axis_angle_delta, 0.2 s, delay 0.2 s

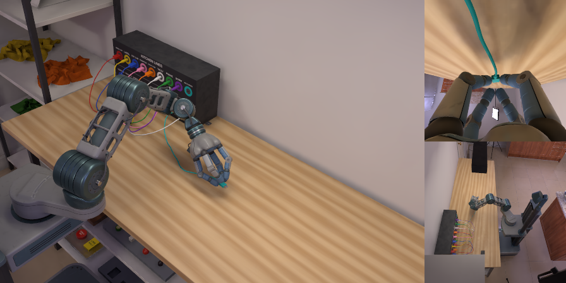R 516 -350 73, -15 -78 -61, 61 -56 56, 18, tips 0 -23 158, 26 0 159, 0 15 155, -15 0 155. Base. Camera -324 -940 1026, 63 48 -62, 64 -77 5

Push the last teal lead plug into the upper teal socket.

position: 0.1 0.3 0.3; rotation: 0.00 0.00 1.00 2.5; gripper: 1.9; thumb: 0.0 0.0 0.0; index: -0.1 0.0 0.0; middle: 0.0 0.1 0.0; ring: -0.1 0.0 0.0
base: 0.0 0.0 0.0
